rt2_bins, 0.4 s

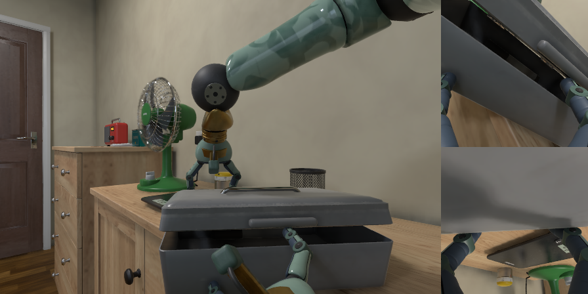R 428 -314 878, 35 -24 -91, 57 82 0, 51, tips 0 -31 97, 0 31 97. L 266 -239 844, 81 -58 6, -51 -64 58, 80, tips 0 41 96, 0 -49 96. Head -40 0. Camera 107 -60 955, 76 -64 0, -64 -76 0

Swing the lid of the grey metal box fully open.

0 130 125 130 128 128 128 115 128 129 128 128 128 128 124 132 134 139 126 154 128 128 106 130 128 152 130 128 128
